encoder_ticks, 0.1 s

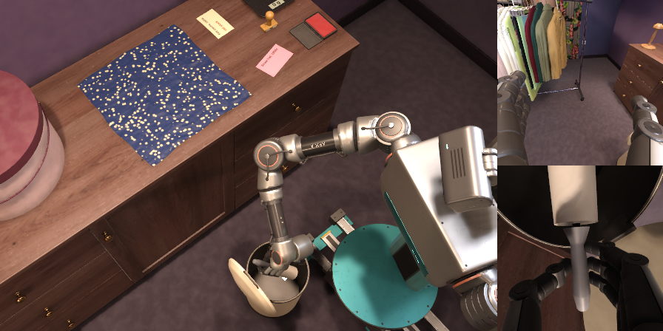R joints 68 23 -117 96 -145 69 -151, 475 -151 437, 41 -14 -90, 36 93 2, 14, tips 0 -17 144, 23 13 146, 0 14 147, -23 13 146. L joints 112 113 -30 135 -72 85 -58, 260 421 1166, 96 4 -26, 4 -100 0, 126, tips 0 76 145, 23 -74 147, 0 -74 147, -23 -74 147. Torso joints 484. Base. Camera 733 273 2230, -17 -42 -89, -94 34 2
2816,2312,720,3143,397,2829,336,14,0,-17,144,23,13,146,0,14,147,-23,13,146,3317,3336,1709,3579,1224,3011,1383,126,0,76,145,23,-74,147,0,-74,147,-23,-74,147,484,0,0,2048

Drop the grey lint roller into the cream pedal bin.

2758,2289,716,3052,375,2757,342,0,0,10,130,23,0,141,0,-1,140,-23,0,141,3318,3337,1707,3579,1224,3011,1382,126,0,76,145,23,-74,147,0,-74,147,-23,-74,147,484,0,0,2048
